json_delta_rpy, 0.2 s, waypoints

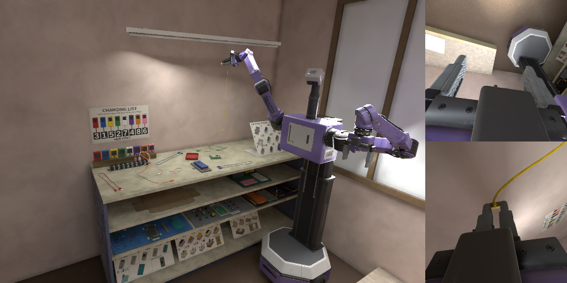R 240 -742 745, 37 -88 -31, 12 37 -92, 15. L 309 462 349, 0 0 -100, 0 -100 0, 94. Base. Camera 1427 1025 753, -50 -81 -30, -85 52 4

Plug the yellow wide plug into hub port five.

{"right": {"position": {"x": -30.8, "y": 54.5, "z": 14.4}, "rotation": {"roll": 6.0, "pitch": -7.6, "yaw": 0.1}, "grip": 0.00}, "left": {"position": {"x": -0.8, "y": 1.0, "z": -0.2}, "rotation": {"roll": -0.1, "pitch": -0.1, "yaw": 0.0}}}
